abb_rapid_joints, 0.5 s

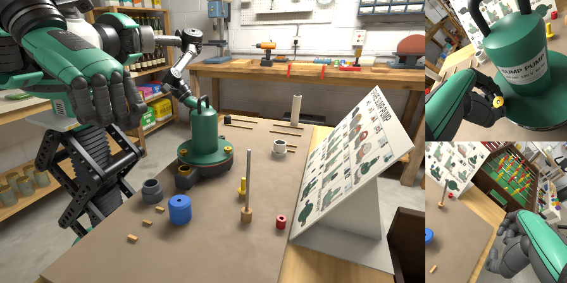R joints 86 73 -63 100 78 -75 22, 535 -360 1124, 0 1 -100, 100 7 0, 14, tips 18 26 107, 17 68 108, 7 43 74, -10 41 66, -22 39 60. L joints 92 53 -112 131 28 -73 109, 435 114 909, 12 -13 -98, -98 -20 -9, 14, tips 17 -31 124, 23 -61 125, 5 -59 124, -9 -40 61, -21 -40 55. Torso joints 290. Base. Camera 793 -582 1254, -38 82 -43, 91 41 -3
T_ROB_R: MoveAbsJ [86.2,73.3,-62.5,99.9,77.8,-75.1,21.7], vmax, fine, tool0;
T_ROB_R: g_MoveTo 14.0;
T_ROB_R: Set_thumb [17.6,26.4,106.6];
T_ROB_R: Set_index [17.5,67.7,107.9];
T_ROB_R: Set_middle [6.5,43.3,74.5];
T_ROB_R: Set_ring [-10.0,40.6,65.9];
T_ROB_R: Set_little [-21.7,38.7,59.7];
T_ROB_L: MoveAbsJ [91.9,52.8,-111.5,130.9,27.9,-72.8,109.0], vmax, fine, tool0;
T_ROB_L: g_MoveTo 14.2;
T_ROB_L: Set_thumb [17.4,-30.7,123.9];
T_ROB_L: Set_index [22.9,-60.9,125.1];
T_ROB_L: Set_middle [4.8,-58.9,124.1];
T_ROB_L: Set_ring [-9.4,-40.0,61.0];
T_ROB_L: Set_little [-21.1,-39.8,55.4];
Set_torso [290.1];
Set_base [0.0,0.0,0.0];

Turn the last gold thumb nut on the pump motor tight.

T_ROB_R: MoveAbsJ [86.1,73.5,-62.5,100.0,77.9,-75.0,21.6], vmax, fine, tool0;
T_ROB_R: g_MoveTo 14.3;
T_ROB_R: Set_thumb [17.6,26.5,106.6];
T_ROB_R: Set_index [17.6,67.5,107.9];
T_ROB_R: Set_middle [6.5,43.3,73.7];
T_ROB_R: Set_ring [-10.0,40.4,65.5];
T_ROB_R: Set_little [-21.5,38.6,59.7];
T_ROB_L: MoveAbsJ [95.2,61.2,-114.2,129.5,32.1,-48.1,83.1], vmax, fine, tool0;
T_ROB_L: g_MoveTo 0.0;
T_ROB_L: Set_thumb [16.9,-64.8,108.9];
T_ROB_L: Set_index [20.3,-43.5,118.0];
T_ROB_L: Set_middle [5.4,-46.0,117.7];
T_ROB_L: Set_ring [-9.5,-40.9,57.3];
T_ROB_L: Set_little [-21.3,-41.1,52.1];
